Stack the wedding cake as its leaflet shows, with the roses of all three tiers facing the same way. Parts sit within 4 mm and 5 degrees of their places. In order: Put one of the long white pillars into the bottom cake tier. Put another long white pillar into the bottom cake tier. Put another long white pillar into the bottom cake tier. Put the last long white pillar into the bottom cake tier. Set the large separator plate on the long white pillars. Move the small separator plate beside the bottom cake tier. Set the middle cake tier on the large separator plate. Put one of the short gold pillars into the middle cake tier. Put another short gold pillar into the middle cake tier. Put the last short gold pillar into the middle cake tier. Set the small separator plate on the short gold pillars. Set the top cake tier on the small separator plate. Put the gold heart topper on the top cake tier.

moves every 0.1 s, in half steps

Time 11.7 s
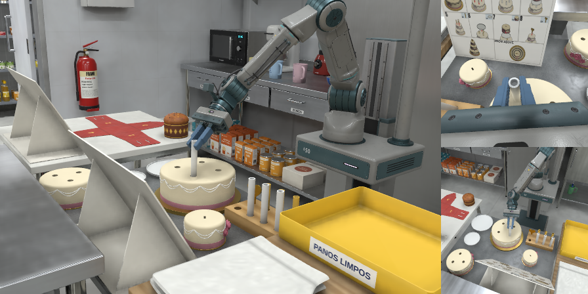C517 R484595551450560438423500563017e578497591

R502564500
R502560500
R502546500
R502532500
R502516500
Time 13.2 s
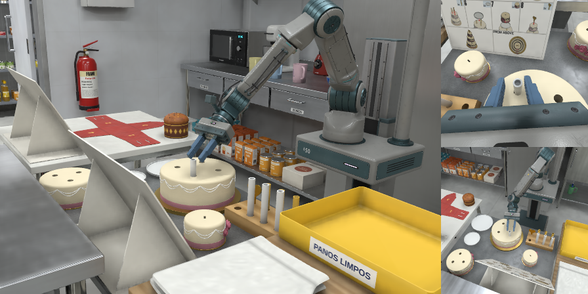C517 R486600552450561438422500563034e575501587

R548454491500492498500
R571476472500486500500e542470511
R587496456500480500500e544480499
R597504450500478500500
R599508448500478500500
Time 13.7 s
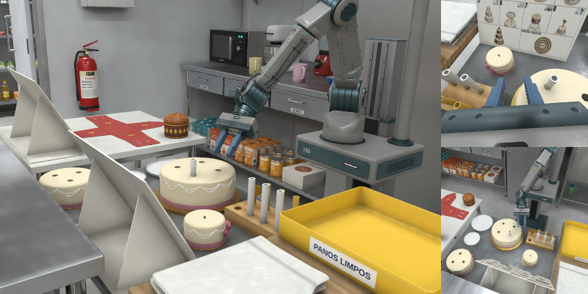C517 R507596543460561432414500551034e586493590

R599508448500480500500
R593508452500480498500
R583506458500482498500
R559506471500486500500
R538504481500490500500
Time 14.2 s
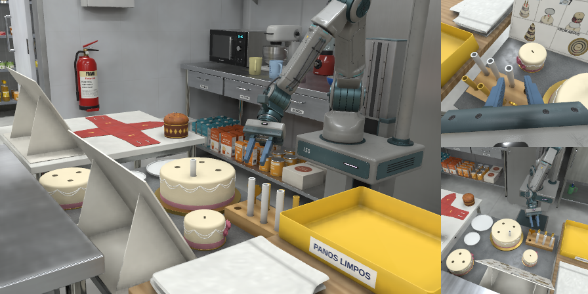C517 R527598533470561427407500537034e595491590

R518502490
hold
hold
hold
R498506494
R494514484
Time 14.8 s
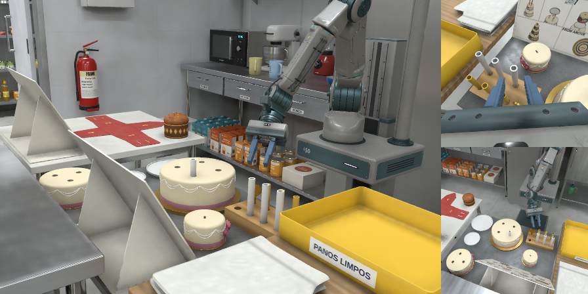C517 R529598532472561426407500536034e595491590

R489526470
R485534458498500502500
R483536456
R483534458
R487524468
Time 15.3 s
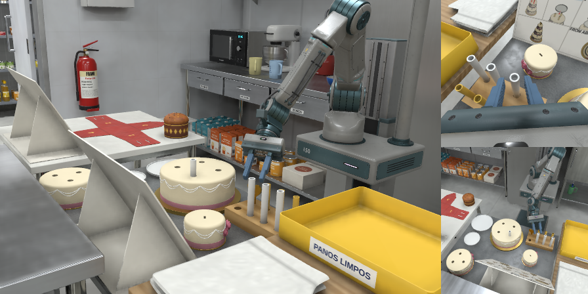C517 R525606522471560426407500536034e592500580

R492516480
R496508490
hold
hold
R500498502500500500466
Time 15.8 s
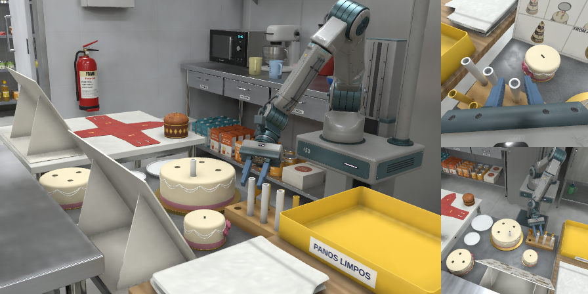C517 R524609519471560426407500536034e591502577

hold
hold
hold
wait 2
R500488500
R500472500
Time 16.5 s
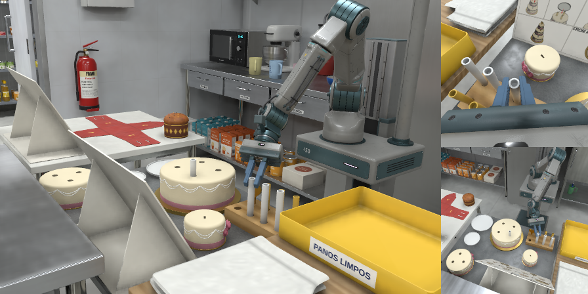C517 R524608519471560426407500536016e592502578

R500446500
R500424502
R498406504500502500500
R492398508500504500500
R476404521500506500500
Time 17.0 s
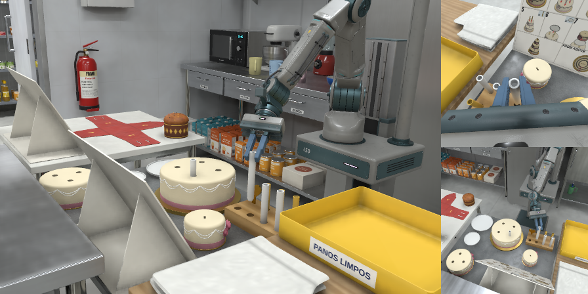C517 R523588520470560426407500537016e596489592

R459416537500506500500
R441442555500506500500e491480542
R427466568500506500500
R422482572500504500500
R420488574500504500500
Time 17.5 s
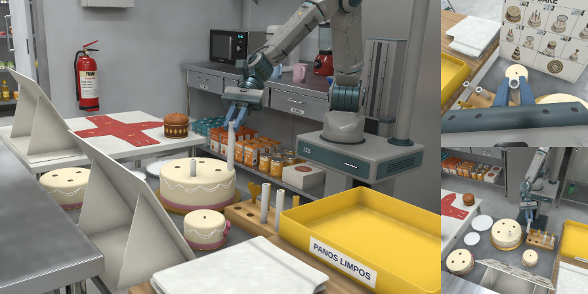C517 R508574534467560428409500542016e592484603

R422490576500506500500
R422490574
R422490574502504500500
R420488574502506500500
R422488574500506500500e456520499
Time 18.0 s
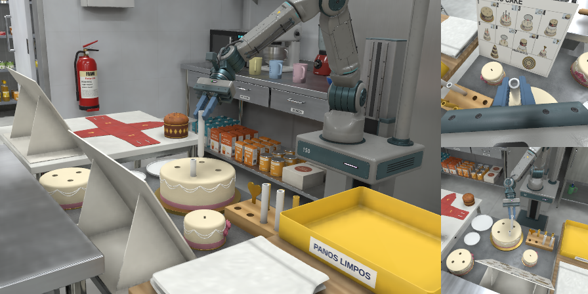C517 R487571553464561430411500546016e581487605

R424490572
R433502561500504500500
R447514551
R467538531500504502500
R484556514
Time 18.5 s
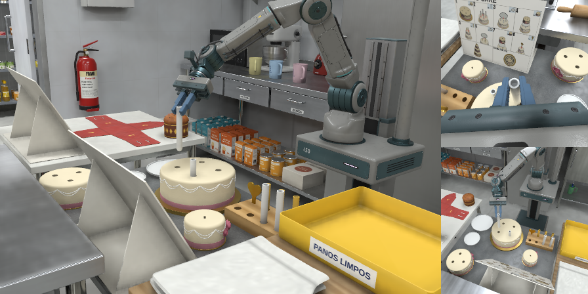C517 R471574568461561431413500549016e570493604

R496556504
R500538500
R500518500
hold
hold
hold
